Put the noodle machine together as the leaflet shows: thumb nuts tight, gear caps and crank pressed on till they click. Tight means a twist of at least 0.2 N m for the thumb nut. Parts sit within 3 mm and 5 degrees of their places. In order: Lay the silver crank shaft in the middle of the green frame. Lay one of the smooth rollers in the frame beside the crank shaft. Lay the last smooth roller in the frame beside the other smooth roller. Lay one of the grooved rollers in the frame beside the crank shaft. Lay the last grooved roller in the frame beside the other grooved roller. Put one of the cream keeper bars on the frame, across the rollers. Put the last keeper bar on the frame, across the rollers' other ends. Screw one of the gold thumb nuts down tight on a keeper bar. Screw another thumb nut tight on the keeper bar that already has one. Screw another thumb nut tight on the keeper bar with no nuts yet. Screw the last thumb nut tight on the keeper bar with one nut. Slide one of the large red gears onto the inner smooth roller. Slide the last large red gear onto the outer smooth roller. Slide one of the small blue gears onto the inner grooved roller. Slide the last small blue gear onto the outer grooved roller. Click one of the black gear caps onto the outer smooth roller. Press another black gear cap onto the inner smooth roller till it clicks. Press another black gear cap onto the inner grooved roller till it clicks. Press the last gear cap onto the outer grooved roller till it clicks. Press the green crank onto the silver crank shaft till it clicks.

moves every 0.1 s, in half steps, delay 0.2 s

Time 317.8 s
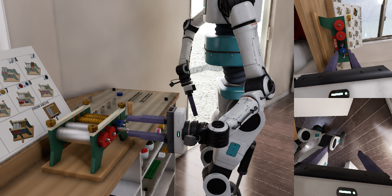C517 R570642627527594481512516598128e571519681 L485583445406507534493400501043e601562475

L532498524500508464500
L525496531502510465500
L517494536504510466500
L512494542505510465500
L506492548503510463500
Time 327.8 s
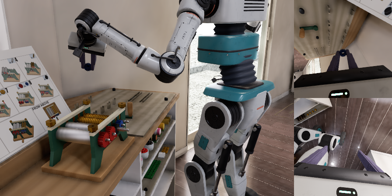C517 R624642627509594468572516568128e660519669 L439550522480567571403476496027e515543472

L539500403502478508500
L542504405500478510500
L544506407499480512500
L547508409500480514500
L551510411499478516500
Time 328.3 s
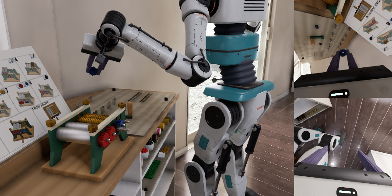C517 R624642627509594468572516568128e660519669 L450550492458562566410466474027e540546468

L554512413498478518500
L556514414498480521500
L557516416500480522500
L559520417499480523500
L562524423498480525500
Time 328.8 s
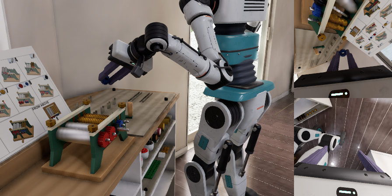C517 R624642627509594468572516568128e660519669 L465553467434552555425450457027e560551476

L563528429498480528500e536522551
L561534435500480529500e523522552
L560540444501482530500
L555548458503484531500
L548556472506486531500e509514537
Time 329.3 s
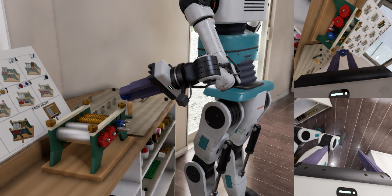C517 R624642627509594468572516568128e660519669 L483561448414531540450432446027e569556489

L533568494510488531500e490520537
L520574513513492528500e474524535
L502562526514496519500
L493540524510498510500
L494522515505500503500
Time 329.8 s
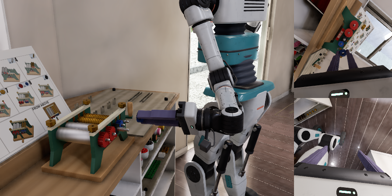C517 R624642627509594468572516568128e660519669 L491577447406504533474428435027e567561497

L497510508
hold
hold
L502500501
hold
L500500500
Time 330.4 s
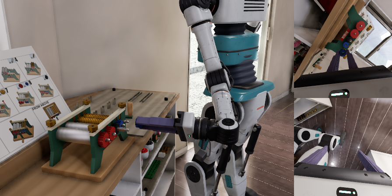C517 R624642627509594468572516568128e660519669 L490582450405501533477430433027e565562500

hold
hold
L488500507502500501500
L478502511e495502504
L472502513501502503500e495502504
L473500511e501500503
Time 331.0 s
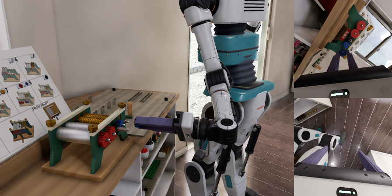C517 R624642627509594468572516568128e660519669 L488582451405500533477430432027e564563500

L476500508500500500500
L482500505
L484500506
L485500504
L488500504
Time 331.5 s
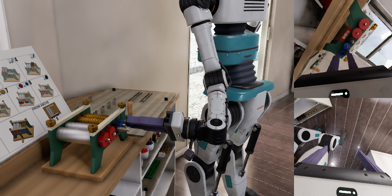C517 R624642627509594468572516568128e660519669 L482582453406499533477430433027e563563501

L491500503493500503500
L496498502458500515500
L499498502422500527500
L500498500405500533500
L500500500403500533500
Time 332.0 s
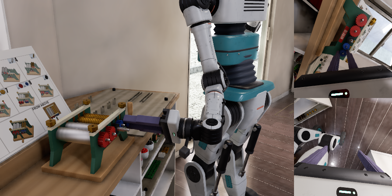C517 R624642627509594468572516568128e660519669 L479582454406499533483415450027e562564502

L500500500402500535500
L500500500402500535500
L500500500404500534500e503500499
L500500500418498529500
L500500500485498504500
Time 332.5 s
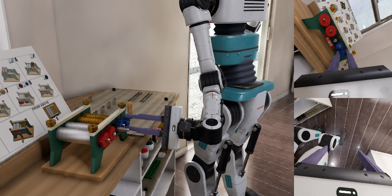C517 R624642627509594468572516568128e660519669 L479582454406499534515409539027e559564502

L500500500558500479500
L502498501592502468500
L502500501591500470500
L497498501556500482500
L496498502521500495500
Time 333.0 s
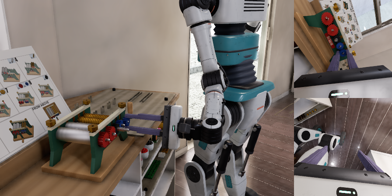C517 R624642627509594468572516568128e660519669 L479582454406500533503400508027e562564502

hold
hold
hold
L493500503
L489500505
L491498503
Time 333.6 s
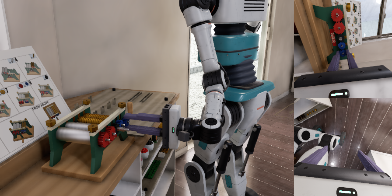C517 R624642627509594468572516568128e660519669 L479582454406500533500400499027e563564502

L493498503
hold
L497500501499500502510
L499500502500500500508
hold
hold
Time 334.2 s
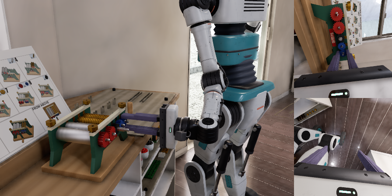C517 R624642627509594468572516568128e660519669 L477582455406499533501400500027e562564502

L500500500
hold
hold
hold
L526500491
L550500483497502501495
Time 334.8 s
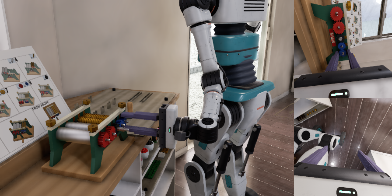C517 R624642627509594468572516568128e660519669 L476582455406500533500400499035e562564503

L562498484486506500500e516490484
L557494490475510498500e510490485
L543490505473516494500e512490482
L527486518475524490500e520486477
L514484529478528490500e532480474
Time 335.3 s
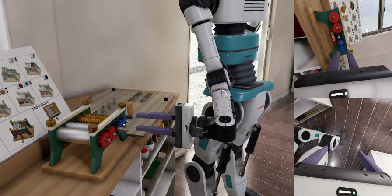C517 R624642627509594468572516568128e660519669 L490581452407505538499401512030e565562499

L506482538479528488500e541474472
L499482545481530489500e537474474
L494482549481530489500e531474472
L486484553481530489500e524476475
L484482559480530491500e512484482
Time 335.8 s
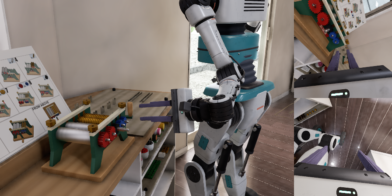C517 R624643627509594468572516568128e660519669 L492577462422524558496406534030e574556493

L480484566480528491500
L475486570478528493500
L471486575478528493500
L469488581477528494500
L465490587476526496500
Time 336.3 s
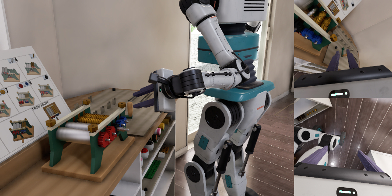C517 R624642627509594468572516568128e660519669 L485572482445546570500416555030e575553487

L462492592477526499500
L461496594477524499500
L459498593477520499500e456514497
L461500594477518502500e450516500
L461502594479516503500
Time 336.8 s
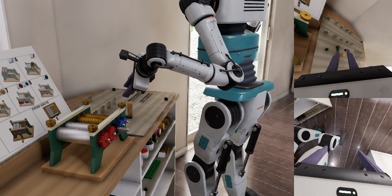C517 R624642627509594468572516568128e660519669 L476571505461562568512430570030e569554485

L461504594479514503500
L461506594479512503500
L461510594479512503500
L461512594479510503500e417512512
L462512595479508503500e413510521
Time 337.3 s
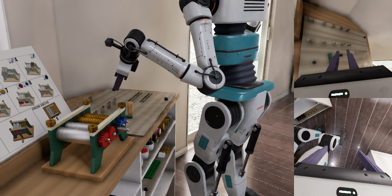C517 R624642627509594468572516568128e660519669 L464572534470576557525448582030e549558484

L465514595479508503500e410506526
L465516595479506503500
L467518596480504501500
L469520595480504501500
L472522595481506499500
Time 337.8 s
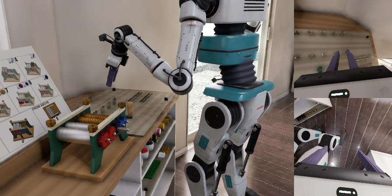C517 R624642627509594468572516568128e660519669 L454576561471586542532467589030e523559493

L474522596481504499500
L475524597479504498500
L477524598481504497500
L482526599482504495500
L489526599481504492500
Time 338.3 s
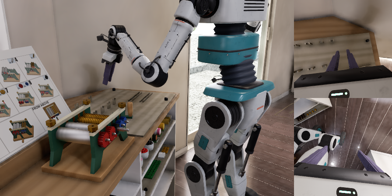C517 R624642627509594468572516568128e660519669 L448582584473592527535483592030e505557510

L493528599482504490500
L499528601482506488500
L507526601484510484500
L517522593486512481500
L525520584487512479500
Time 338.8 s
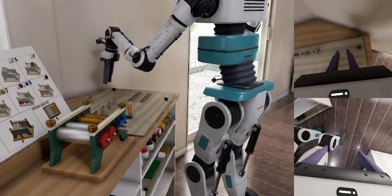C517 R624642627509594468572516568128e660519669 L445589612482598510538498592030e495548541

L528514570491514482500
L528508548494512484500
L521504526498508489500
L512502515499506494500
hold
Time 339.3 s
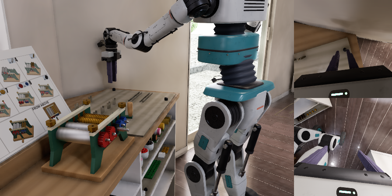C517 R624642627509594468572516568128e660519669 L451592629498600500547501588030e494530566

hold
hold
L502502501
L502516501
L502532501
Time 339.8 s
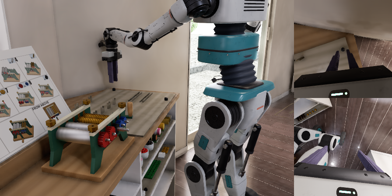C517 R624642627509594468572516568128e660519669 L452592630500600500549500587030e494528569

L501542498501500498500
L500544500
L502538501
L502526501
L500514500
